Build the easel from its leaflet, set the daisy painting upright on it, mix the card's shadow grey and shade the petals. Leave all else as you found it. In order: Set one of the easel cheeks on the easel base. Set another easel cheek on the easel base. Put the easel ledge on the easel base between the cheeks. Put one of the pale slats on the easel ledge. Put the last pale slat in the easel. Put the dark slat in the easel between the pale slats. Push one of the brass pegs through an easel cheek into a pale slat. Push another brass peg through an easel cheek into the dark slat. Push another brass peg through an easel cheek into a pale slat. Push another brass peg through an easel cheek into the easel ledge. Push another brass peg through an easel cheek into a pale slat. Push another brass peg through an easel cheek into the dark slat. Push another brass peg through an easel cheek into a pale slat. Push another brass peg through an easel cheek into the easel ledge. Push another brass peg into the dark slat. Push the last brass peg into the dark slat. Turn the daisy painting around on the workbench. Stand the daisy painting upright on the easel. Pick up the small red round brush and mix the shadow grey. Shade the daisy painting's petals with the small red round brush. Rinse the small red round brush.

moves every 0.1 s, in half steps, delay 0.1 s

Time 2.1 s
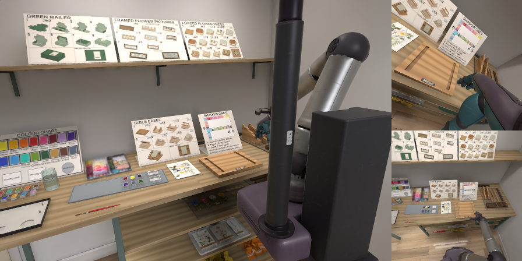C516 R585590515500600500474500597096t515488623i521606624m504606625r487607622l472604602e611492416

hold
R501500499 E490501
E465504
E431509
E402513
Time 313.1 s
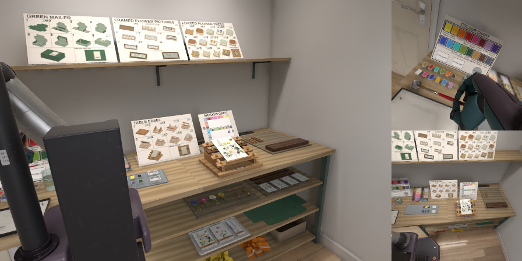C516 R306595459474596490467500594000t517536606i519553608m507544568r490542561l478540555e381500382

R457468517488530536500
R457468517488530536500
R459468518488530536500
R461468520487528538500
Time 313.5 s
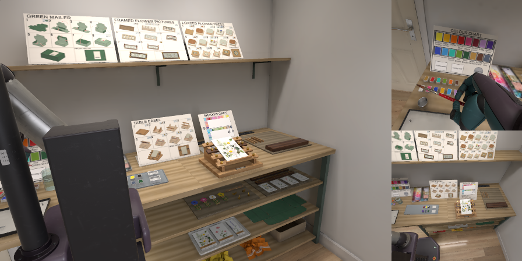C516 R298590462453588490483502599000t517536606i519553608m507544568r490542561l478540555e380501382

R465468521485528538500
R467468521485528538500
R469466522483528537500
R469466522483528537500
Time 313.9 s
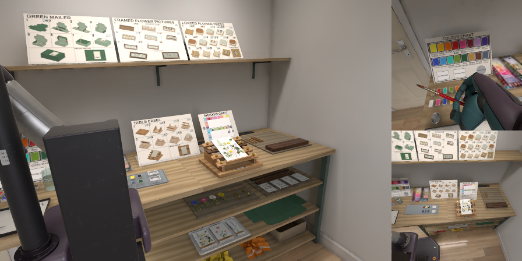C516 R290584466434574493499508600000t517536606i519553608m507544568r490542561l478540555e378502384

R472466523483528537500
R474466523483528537500
R478468524483526537500
R480468524483526537500
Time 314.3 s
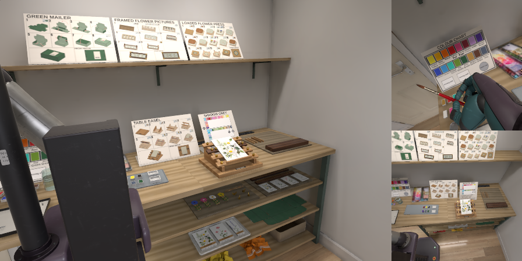C516 R284578470418558499513519597000t517536606i519553608m507544568r490542561l478540555e376503385

R480466526483526537500
R484466527483526537500
R484468525482526537500
R490468526481526539500
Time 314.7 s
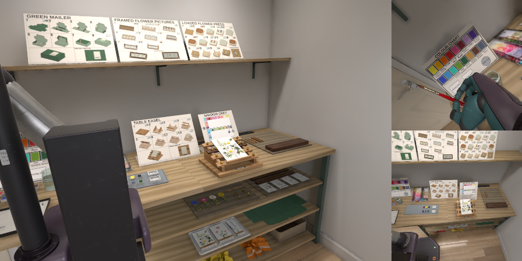C516 R280572475408539508522533592000t517536606i519553608m507544568r490542561l478540555e375503388

R490470525481524539500
R492468527481524539500
R494468527482524537500
R496470526482524537500
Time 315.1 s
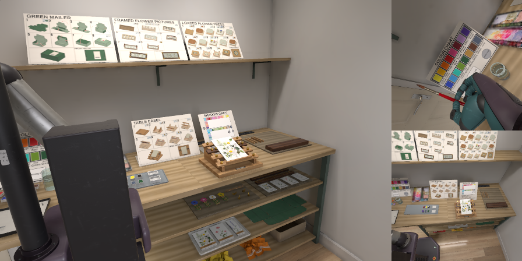C516 R277566480404518519526549583000t517536606i519553608m507544568r490542561l478540555e377501394

R498474526482524537500
R500474527481524539500
R502474527481524539500
R504476528481522539500
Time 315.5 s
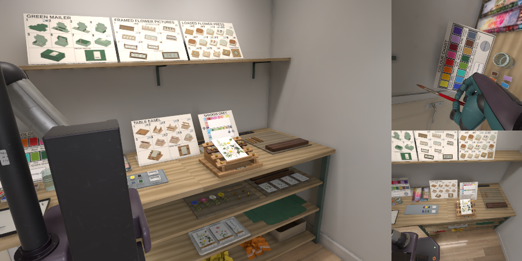C516 R276560486405500532525563573000t517536606i519553608m507544568r490542561l478540555e377501398

R504476528481522539500
R508478528481522539500
R508478526481522539500
R511480525481522539500
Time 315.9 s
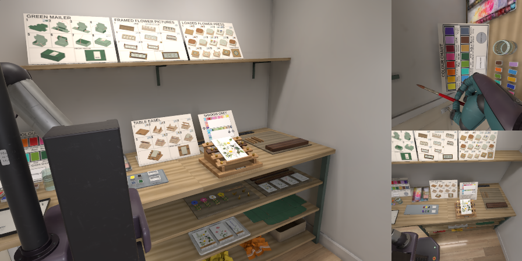C516 R277556491413483546518576562000t517536606i519553608m507544568r490542561l478540555e376502401

R513482525481522539500
R513484525481522539500
R513484525483522539500
R515488526483522539500
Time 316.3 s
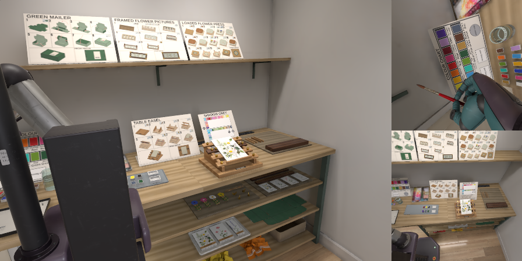C516 R279552497425470559507586551000t517536606i519553608m507544568r490542561l478540555e375502404

R517490524483522541500
R517490524481522541500
R520490523481522541500
R520492523483520539500
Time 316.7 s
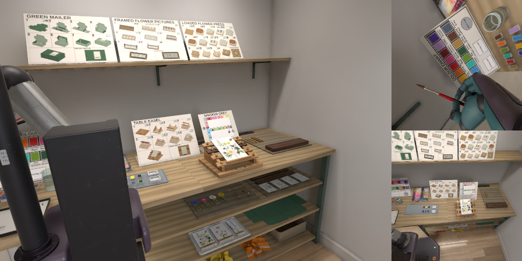C516 R281551502442461572492590542000t517536606i519553608m507544568r490542561l478540555e374503405

R520494523483520539500
R520498521483520539500
R520498521483522541500
R522498519483522541500
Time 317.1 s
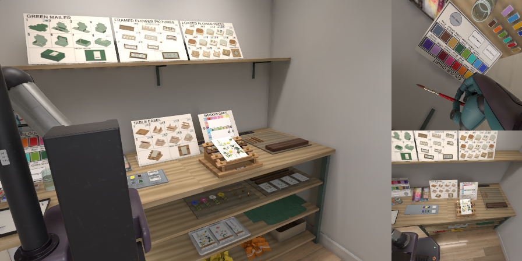C516 R285550506461458582475591534000t517536606i519553608m507544568r490542561l478540555e373504407

R522500519483522541500
R523502517483522539500
R523504517485522540500
R523506515485522540500
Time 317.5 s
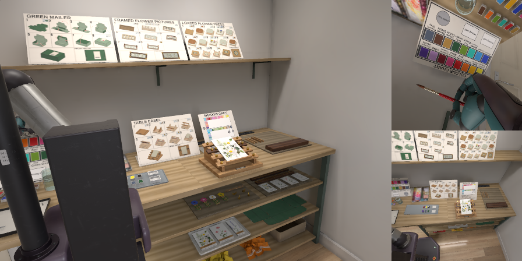C516 R289550510483460590457586529000t517536606i519553608m507544568r490542561l478540555e372506409

R523506515485522542500
R523506515485522542500
R524508513485522542500
R524510513485522540500
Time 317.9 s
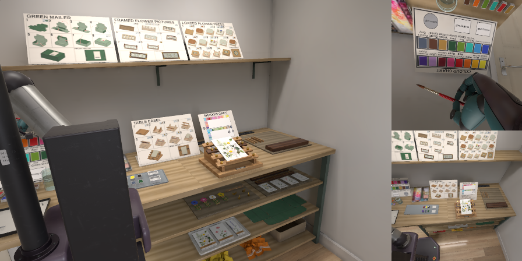C516 R293552513504467594441576529000t517536606i519553608m507544568r490542561l478540555e370507410

R522510511485522540500
R522512511485522540500
R520512511487522540500
R521514509487524540500
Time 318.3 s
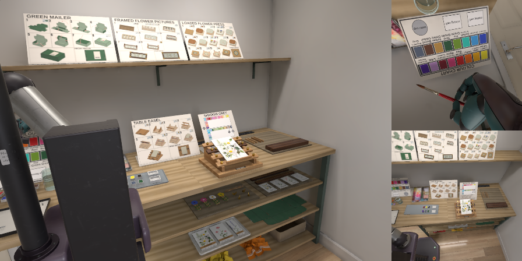C516 R298554516523480595429563531000t517536606i519553608m507544568r490542561l478540555e370508412

R521516509487524540500
R521516507487524542500
R521516507487524540500
R520516504487524540500
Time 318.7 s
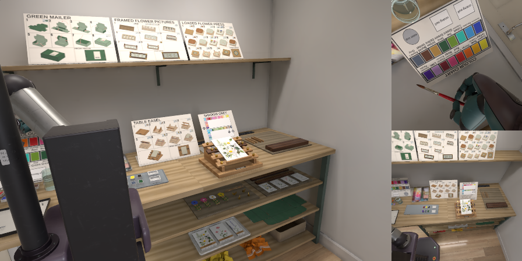C516 R301558517540495592420547537000t517536606i519553608m507544568r490542561l478540555e368509413

R518518504489524541500
R518520502489526541500
R518520502489526541500
R518518502487526538500
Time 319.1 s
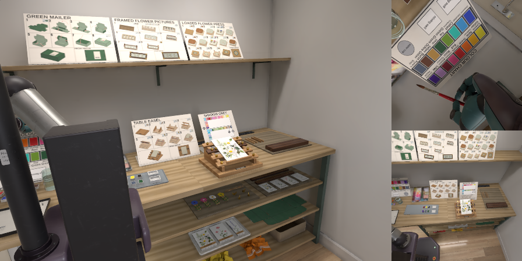C516 R305562518552512585417530546000t517536606i519553608m507544568r490542561l478540555e368510414

R518518502489526539500
R516518502489528539500
R515520499489528539500
R513520499489528539500
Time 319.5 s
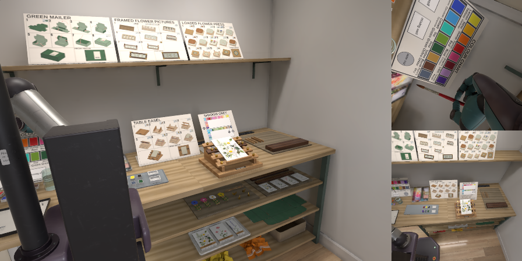C516 R307566518559531574420514558000t517536606i519553608m507544568r490542561l478540555e367511416

R513526499490528537500
R511552498492520527500
R509582498496512518500
R507598497498506508500
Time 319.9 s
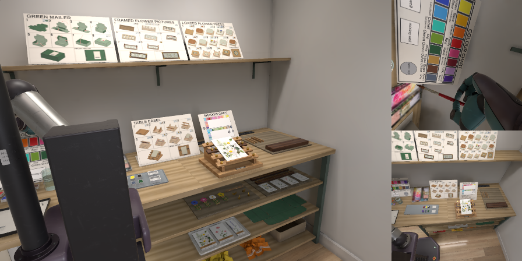C516 R309572518562548562428502570000t517536606i519553608m507544568r490542561l478540555e366513418

R504590499
R504558499
R504528499
hold
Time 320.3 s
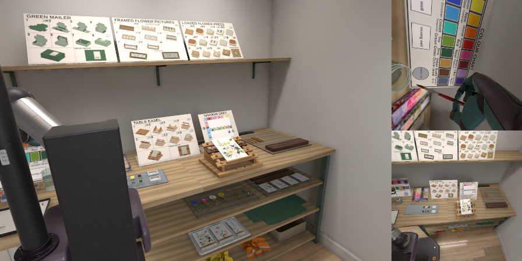C516 R310588518562551560430500572000t517536606i519553608m507544568r490542561l478540555e361519418

hold
hold
R503518497500500502500
R504540493
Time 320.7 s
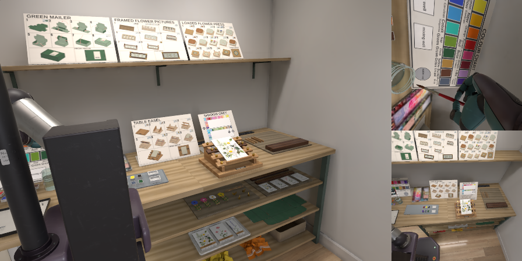C516 R310589517562551560430500572000t517536606i519553608m507544568r490542561l478540555e361519418

R501560488500498502500
R497570485
R493574484
R491576484
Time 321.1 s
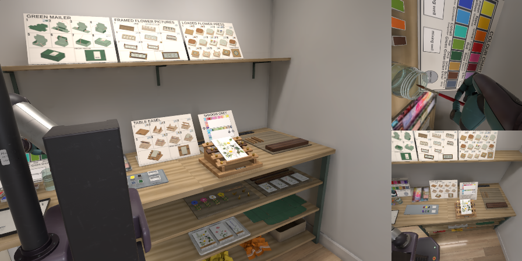C516 R309599516561551560430500571000t517536606i519553608m507544568r490542561l478540555e358522418

R486572489
R483564494
R486542491
R493520484
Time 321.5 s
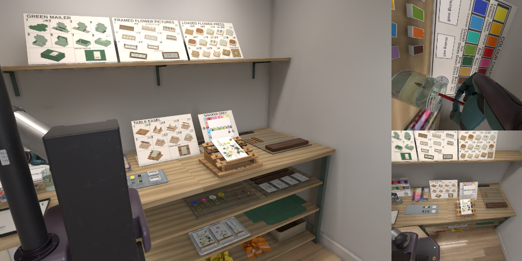C516 R306612514561551560430500571000t517536606i519553608m507544568r490542561l478540555e353530417

R507502479
R518498484
R522496495
R521498507
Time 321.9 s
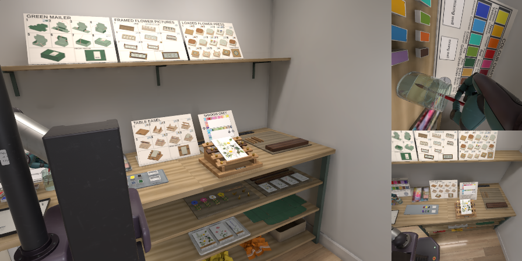C516 R307613511561551560430500571000t517536606i519553608m507544568r490542561l478540555e352531416

R509498514
R500498518
R489498514
R486494507
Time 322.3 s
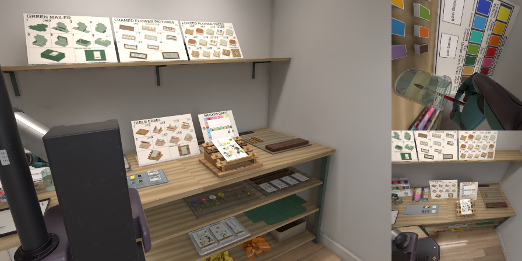C516 R308613514561552560430500571000t517536606i519553608m507544568r490542561l478540555e352531416

R496472499
R510446500
R520422504
R522410511
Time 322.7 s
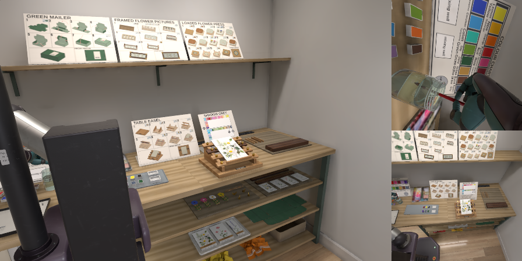C516 R307608514561551560430500571000t517536606i519553608m507544568r490542561l478540555e353530417

R519406516
R516408518
R511434513
hold
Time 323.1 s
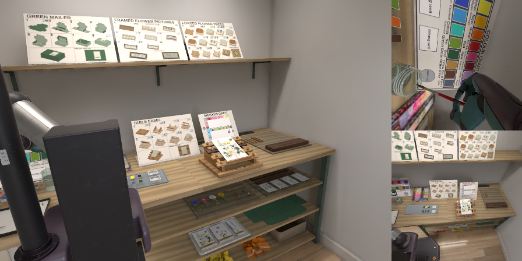C516 R310592517561552560430500571000t517536606i519553608m507544568r490542561l478540555e359521417

hold
hold
hold
R529480507502502502500e518480502
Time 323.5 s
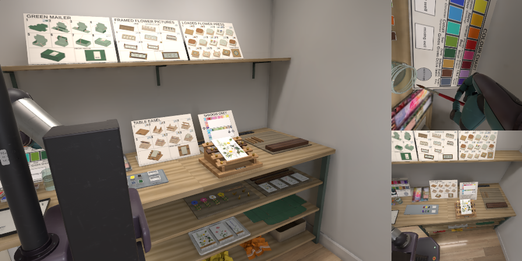C516 R310590518561552560430500571000t517536606i519553608m507544568r490542561l478540555e361519418

R556468515505502507500
R590478526508502512500
R611504533509500514500
R623526538509500514500
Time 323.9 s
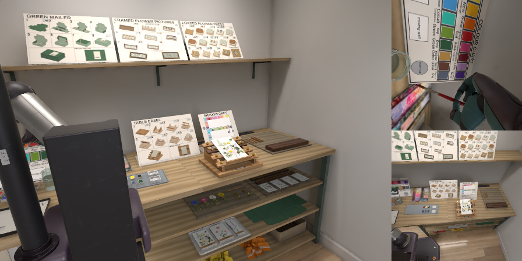C516 R318587520560552561430496572000t517536606i519553608m507544568r490542561l478540555e364514417

R627532538509500516500
R627534538511502517500e493504486
R627534538511502517500e487512493
R627534538511502515500e490514510
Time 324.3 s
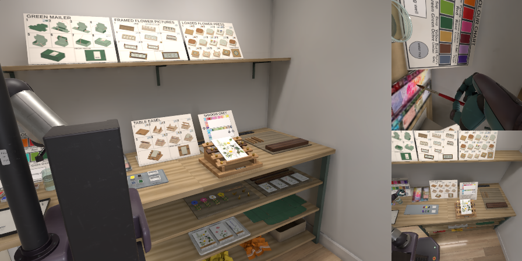C516 R341592528554554565431484571000t517536606i519553608m507544568r490542561l478540555e366512413

R628534541511502515500e502506535
R629534539511500517500e519498560
R625536538511500517500
R613544535509500516500
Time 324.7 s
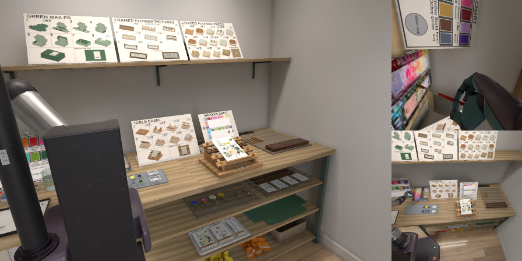C516 R360598534551554567434475571000t517536606i519553608m507544568r490542561l478540555e366513418

R596554530509500514500
R565568521e502538574
R535574510e483550556
R512556503e480540533
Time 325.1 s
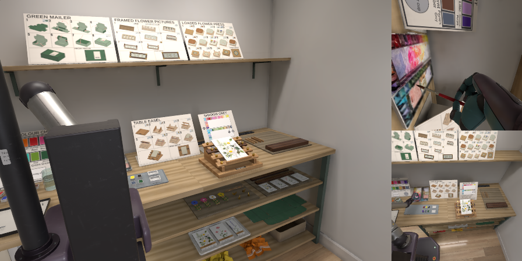C516 R378608540546555570436466569000t517536606i519553608m507544568r490542561l478540555e370515432

R504528499e490522516
Re497506503
hold
hold
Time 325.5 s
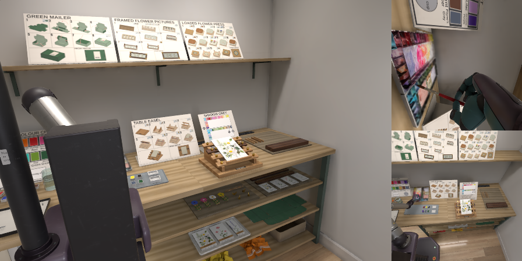C516 R378614540546554570436465569000t517536606i519553608m507544568r490542561l478540555e368520436

R501514504500498502500
R500528510
R502536511500498502500
R500532508
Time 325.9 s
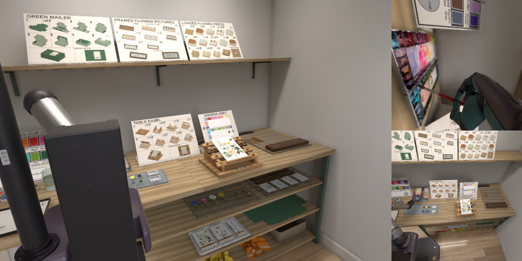C516 R378617541545555570436465568000t517536606i519553608m507544568r490542561l478540555e368522438

R502520498
R507508489
R512500484
R510498484e497498493
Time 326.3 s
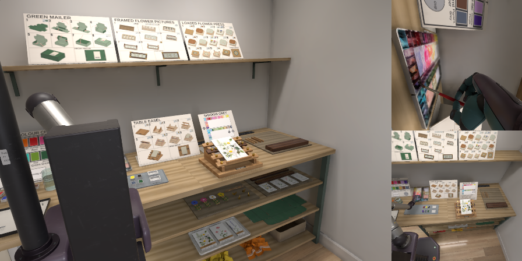C516 R378620541545555570436465568000t517536606i519553608m507544568r490542561l478540555e367525440

R505498495e497502497
R499500506e496506501
R495500513e499506506
R495498515e499506506
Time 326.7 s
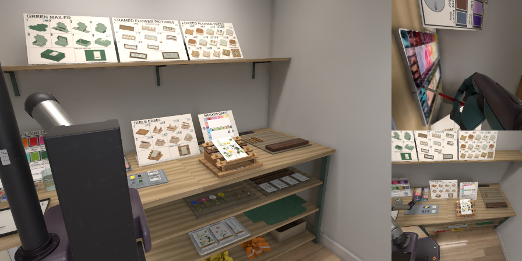C516 R379620541545555570436465568000t517536606i519553608m507544568r490542561l478540555e367524440

R499498506e500502502
R506498493e498500498
R510498484e499496494
R512496482e501494494
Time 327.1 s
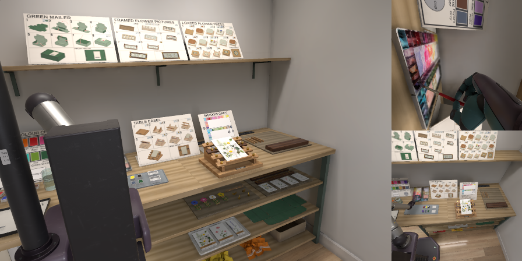C516 R378620541545555570436465568000t517536606i519553608m507544568r490542561l478540555e366525440

R508486490e504488493
R502474498e508482490
R495456513e513474487
R487448530e515474489
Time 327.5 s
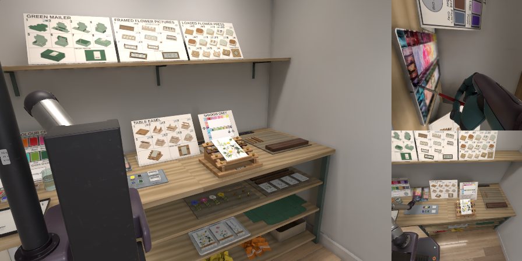C516 R379618540545555571436465568000t517536606i519553608m507544568r490542561l478540555e367523439

R476458562e508496508
R467476593e500524529
R460492614e492548545
R459496620e491560551
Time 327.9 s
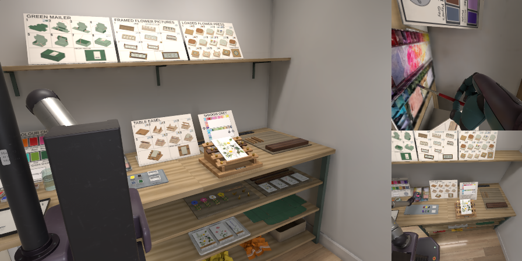C516 R374612551545555570436465568000t517536606i519553608m507544568r490542561l478540555e369522439

R457496620e490566553
R459496620e492576556
R459498622e492586554
R459498620e493600558
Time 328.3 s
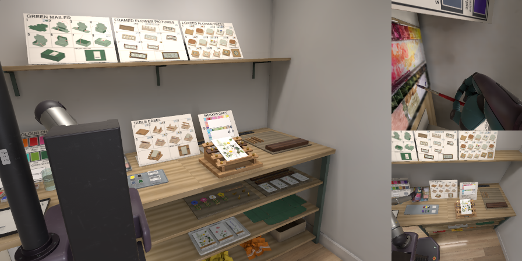C516 R367611573545555570436465569000t517536606i519553608m507544568r490542561l478540555e367533448

R461498610t500502500i501496498e495604550
R462498598r500500499e507598553
R464502588l501500499e528586559
R462514586e563576577
